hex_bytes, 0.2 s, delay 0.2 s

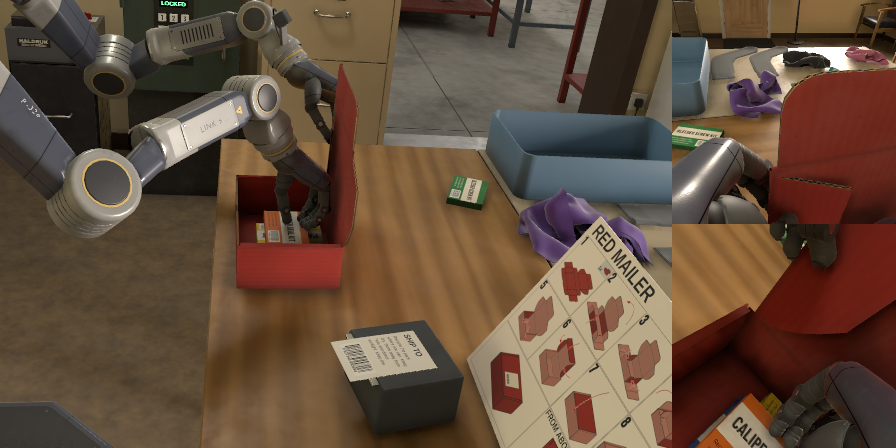R -13 616 1121, -11 99 -4, 93 12 35, 11, tips 15 34 125, 21 60 125, 4 60 126, -12 60 122, -27 63 109. L 32 504 1216, 10 77 -63, -99 0 -15, 0, tips 15 -46 121, 20 -60 125, 4 -61 125, -12 -53 119, -28 -60 109. Base. Camera 675, 4 49 87, 100 -9 0

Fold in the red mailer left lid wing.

80673B70A7F280383B96F7F573C80A8098B47E08008A87FF8008947FF7FF8A78007FE7C88037CD801826FFF7F28B88567FD7348577FA7838337FD80F8008008008007FF7FE7FE
